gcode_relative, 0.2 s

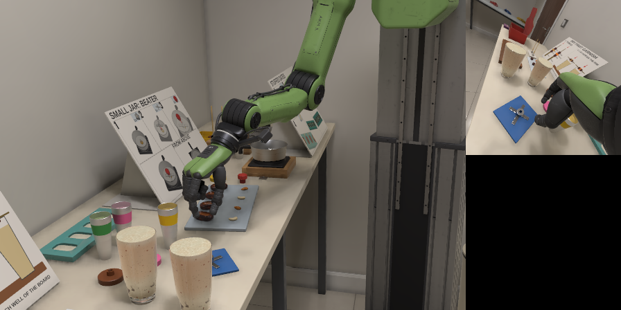R 603 -262 107, 18 1 -98, 94 -28 16, 17, tips 15 24 124, 16 69 125, 7 44 74, -10 40 66. Base. Camera 1376 332 510, -80 -53 -28, -54 84 -5

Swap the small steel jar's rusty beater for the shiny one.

G91 G1 X18.3 Y14.4 Z-19.3 A-0.5 B5.4 C2.8 S16.9
